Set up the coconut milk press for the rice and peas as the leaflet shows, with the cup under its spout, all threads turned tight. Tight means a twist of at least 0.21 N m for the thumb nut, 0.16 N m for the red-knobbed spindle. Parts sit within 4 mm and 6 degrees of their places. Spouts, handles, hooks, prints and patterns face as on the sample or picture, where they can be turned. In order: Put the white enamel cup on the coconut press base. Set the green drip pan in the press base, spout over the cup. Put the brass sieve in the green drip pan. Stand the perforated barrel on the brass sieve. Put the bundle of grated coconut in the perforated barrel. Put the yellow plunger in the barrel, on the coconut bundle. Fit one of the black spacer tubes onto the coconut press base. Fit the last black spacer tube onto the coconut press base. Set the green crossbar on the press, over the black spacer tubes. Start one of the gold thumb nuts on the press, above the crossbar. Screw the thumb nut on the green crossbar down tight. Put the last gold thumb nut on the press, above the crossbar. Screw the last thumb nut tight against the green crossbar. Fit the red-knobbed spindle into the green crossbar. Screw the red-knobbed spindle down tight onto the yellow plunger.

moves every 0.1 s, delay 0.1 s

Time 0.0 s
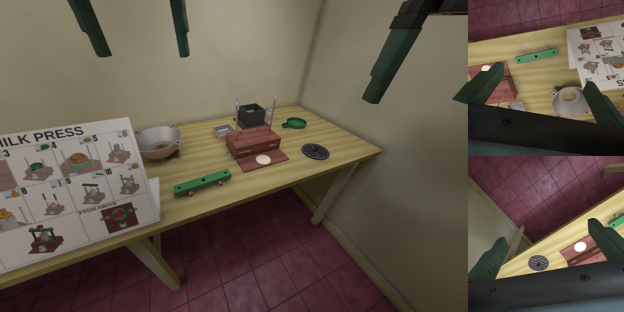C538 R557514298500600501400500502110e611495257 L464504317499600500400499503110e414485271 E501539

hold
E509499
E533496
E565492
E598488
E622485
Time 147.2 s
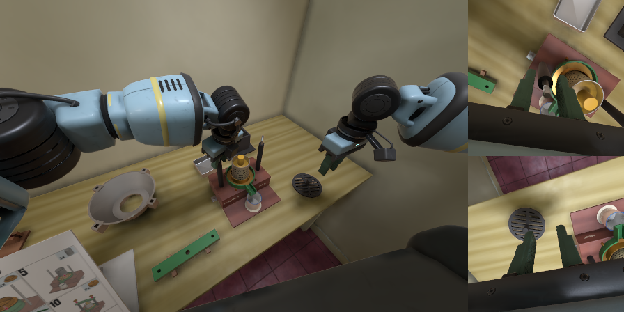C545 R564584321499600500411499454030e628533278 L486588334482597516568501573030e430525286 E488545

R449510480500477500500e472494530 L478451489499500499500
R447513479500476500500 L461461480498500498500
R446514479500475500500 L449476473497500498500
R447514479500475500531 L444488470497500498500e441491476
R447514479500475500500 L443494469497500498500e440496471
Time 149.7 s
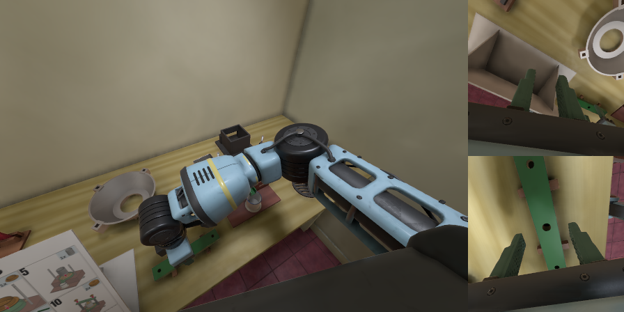C545 R462625280500600501554500416061e531551307 L370564274499600499568501573030e354533203 E488545

R500520499499499501500
R500523500499499501500
R500520500
R500512501
hold
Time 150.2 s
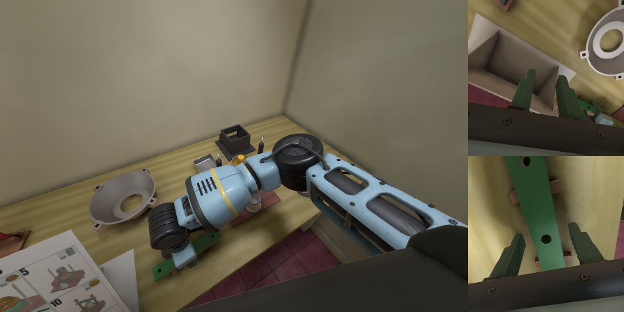C545 R462635280499600499554500416061e532557306 L370564274499600499568501573030e354533203 E488545

hold
R500500499500500500465
hold
R500500500
hold
hold
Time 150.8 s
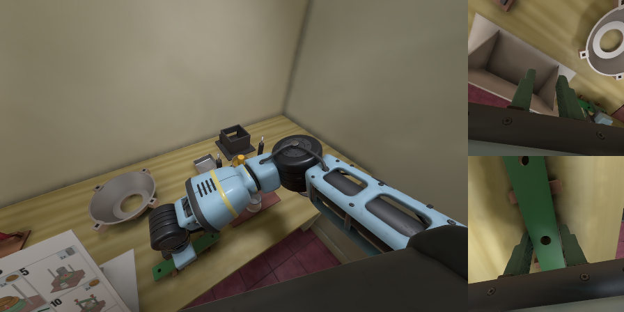C545 R462635280499600499554500416034e532558306 L370564274499600499568501573030e354533203 E488545

hold
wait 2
R502488502
R505475505e507482507
R510461511500501500500e513473510
R515452515e521469511
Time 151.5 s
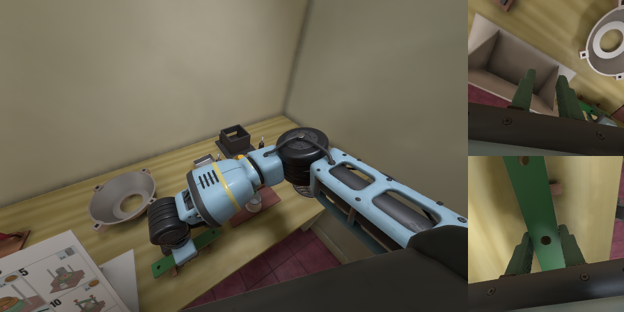C545 R464627281499600499554500416034e533554307 L370563274499600499568501573030e354533203 E488545

R518446519
R520446523
R521448526500501500500
R523449529
R524450532e532473502
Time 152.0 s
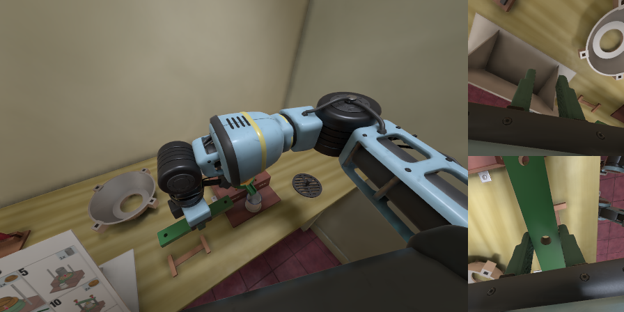C545 R474599294499600500553501415034e548537312 L370563274499600499568501573030e354533203 E488545

R524452534499501500500e529472499
R522452535
R521454536500501500500
R521459540
R522465546500501500500
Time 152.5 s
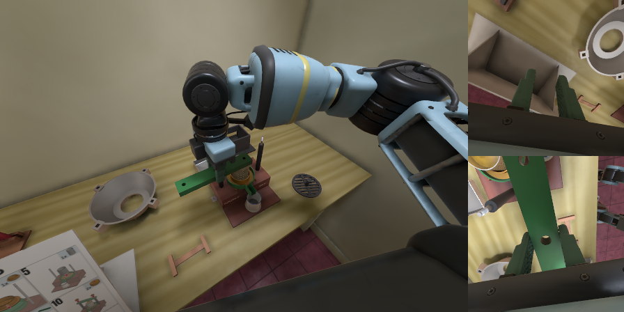C545 R487574314499600499552500414034e563525312 L370564275499600499568501573030e354533203 E488545

R523480552500502500500
R521495555e506501500
R518508553e501505501
R514514546501501500500e497507502
R509517533
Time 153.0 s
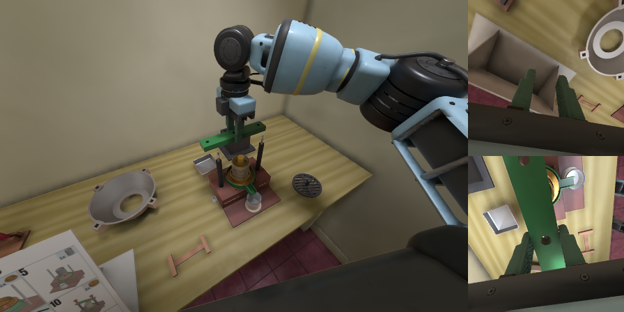C545 R498568342498600499550500413034e569523311 L370563274499600499568501573030e354533203 E488545

R504517520501501499500
R501510509
hold
hold
R500500500
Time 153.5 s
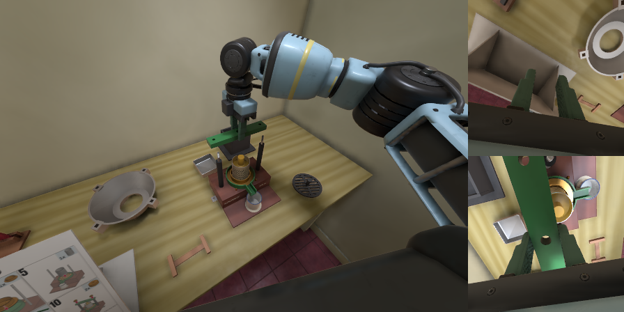C545 R500573350499600500549500413034e567526312 L370563274499600499568501573030e354533203 E488545

hold
R500499499
R501499497
R503500495
R503500495
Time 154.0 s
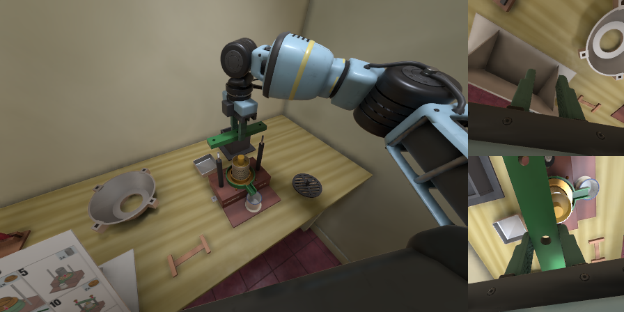C545 R501574349499600500549500413034e568526312 L370563274499600499568501573030e354533203 E488545

R503500495
R503500495
R503500495
R503500495
R502501495501500500500
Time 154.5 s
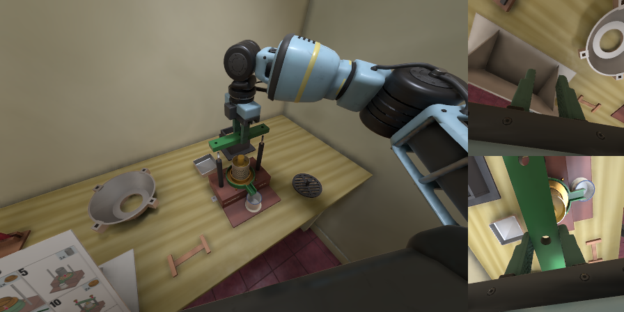C545 R502574346499600500549500413034e571526311 L370563274499600499568501573030e354533203 E488545

R502502496
R502503497
R502504498
R501504499
R500504499
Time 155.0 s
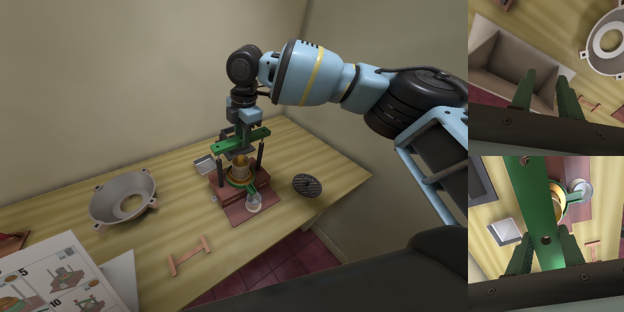C545 R504576344499600501549501413034e573527311 L370563274499600499568501573030e354533203 E488545

R499505499
R500505500
R500505500
R500504500
R500504500
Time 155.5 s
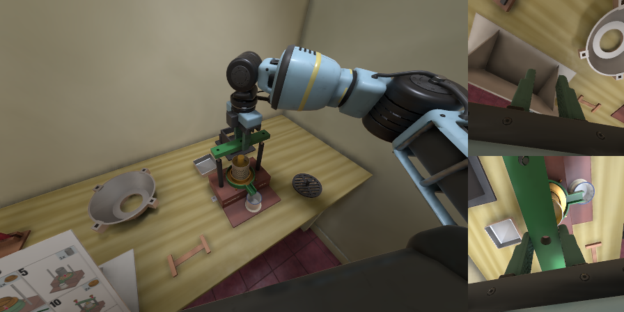C545 R503579344499600501549501413034e573529311 L370563274499600499568501573030e354533203 E488545

R500505500
R500505500
R500505500
R500504500
R500499500
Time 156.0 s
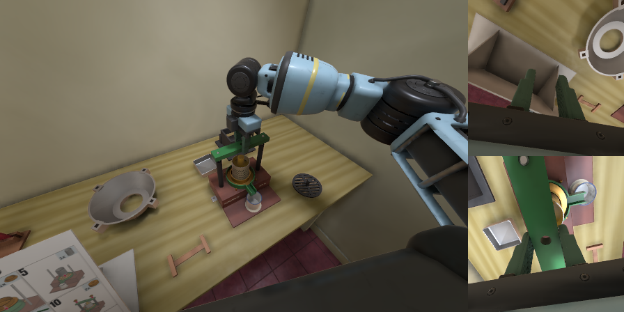C545 R503582344499600500549501413035e574531312 L370563274499600499568501573030e354533203 E488545

hold
hold
hold
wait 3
R500500500
hold
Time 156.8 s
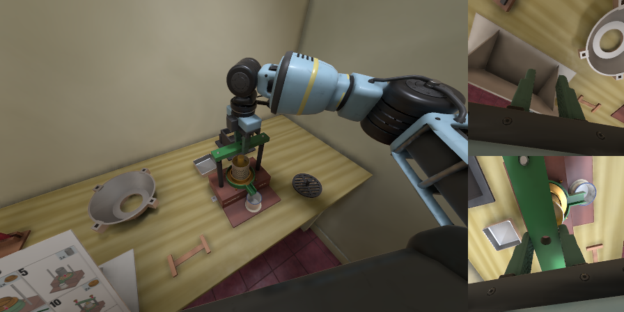C545 R503582344499600501549501413034e574531312 L370563274499600499568501573030e354533203 E488545

R500500500
hold
hold
R500499499
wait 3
R500500500
R500503500500500499500
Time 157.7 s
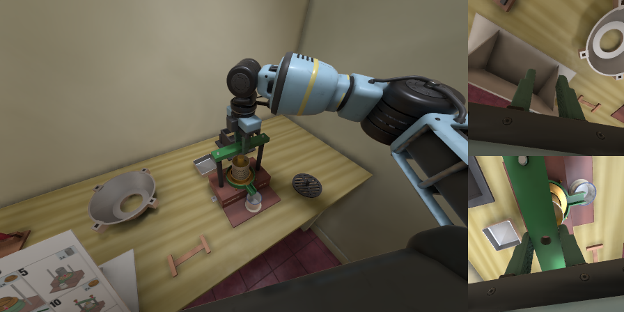C545 R503582344499600501549501413034e574531311 L370563274499600499568501573030e354533203 E488545

R500505500
R500505500
R500505500
R500505500
R500503500
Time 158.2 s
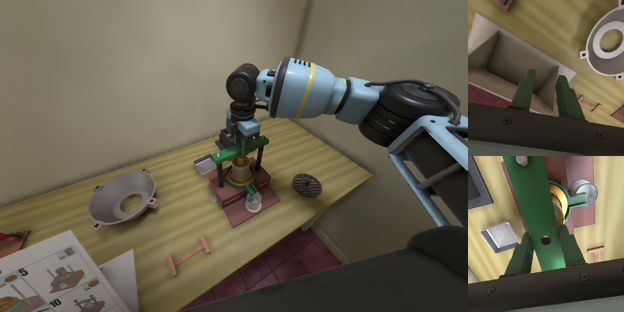C545 R503585344500600501549500413034e573532312 L370563274499600499568501573030e354533203 E488545

hold
hold
R500500500500500500512
hold
hold
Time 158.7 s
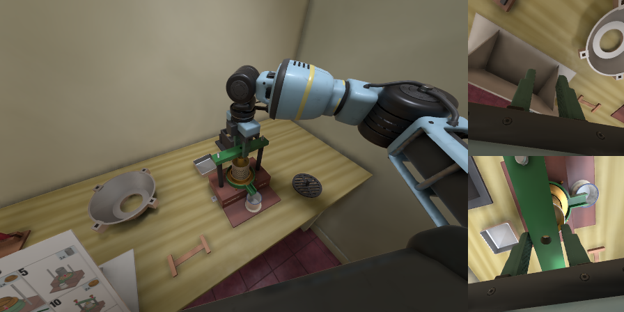C545 R503586344500600501549501413046e573533312 L370563274499600499568501573030e354533203 E488545

hold
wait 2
R501488499
R504475497
R512468492
R521470486
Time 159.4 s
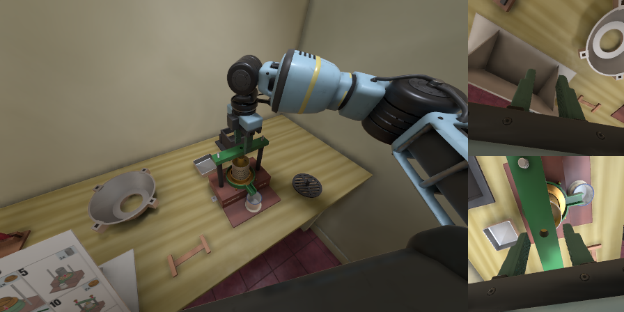C545 R505579343500600501549501413046e574530311 L370563274499600499568501573030e354533203 E488545

R523479486e524488493
R519489488
R510496493
R503499498
hold
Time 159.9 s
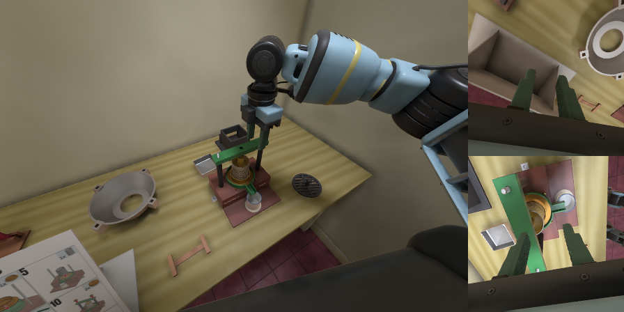C545 R514571338500600501549501413046e584526309 L370563274499600499568501573030e354533203 E488545

hold
hold
B499502500
B497505499
B495509498
B494513498
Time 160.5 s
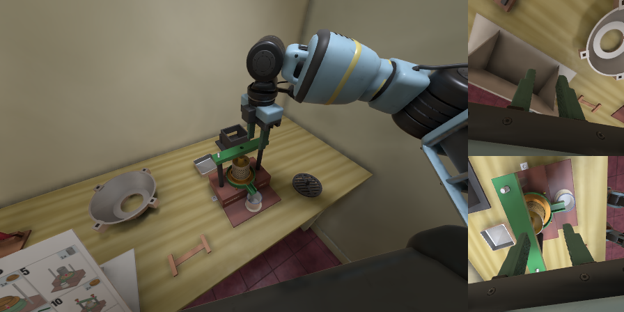C545 R514571338500600501549501413046e584526308 L370563274499600499568501573030e354533203 E488545

B492517497
B490520496
B489523496
B488526496
B486528495
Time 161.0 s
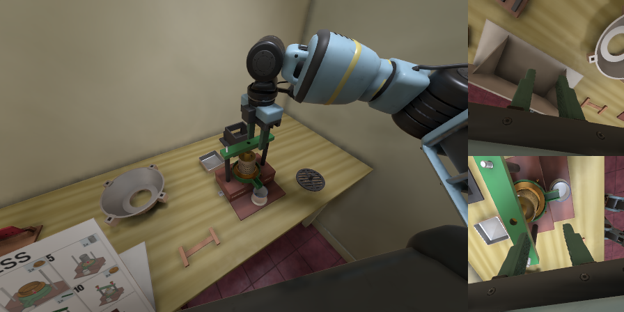C545 R514571338500600501549501413046e584526308 L370563274499600499568501573030e354533203 E488545

B485531494
B484533494
B483535494
B482536493
B482537493
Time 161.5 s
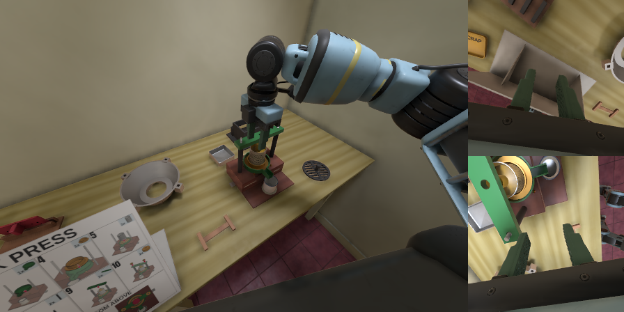C545 R514571338500600501549501413046e584526308 L370563274499600499568501573030e354533203 E488545

B481537493
B481538493
B482538493
B482537494
B482536494
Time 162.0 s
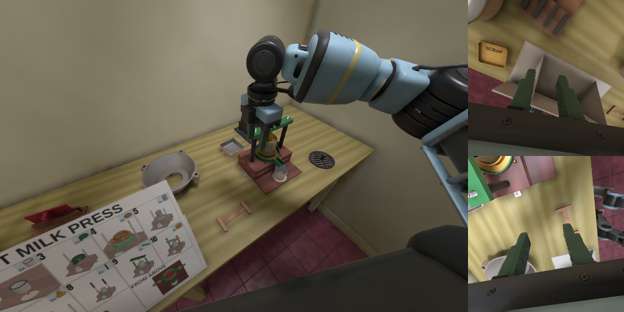C545 R514571338500600501549501413046e584526309 L370563274499600500568501573030e354533203 E488545

B483535494
B484534494
B484532494
B486529494
B487526495
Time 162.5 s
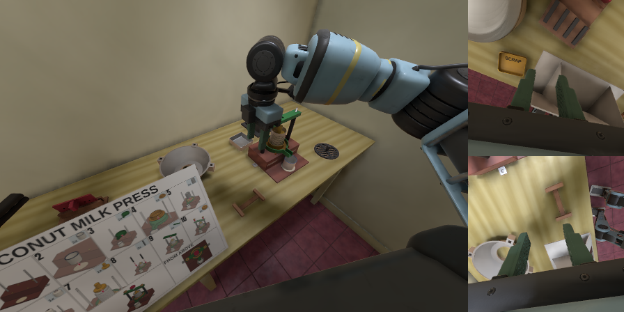C545 R514571338500600501549501413046e585526309 L370563274499600499568501573030e355533203 E488545

B488524496
B490521496
B492517497
B493514498
B495511498
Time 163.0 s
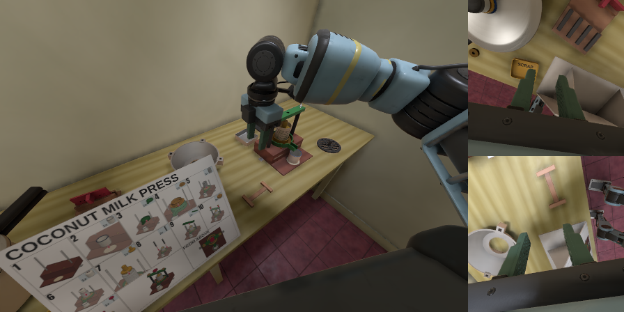C545 R514571338500600501549501413046e585526309 L370564274499600500568501573030e355533203 E488545

B497507498
hold
hold
hold
hold
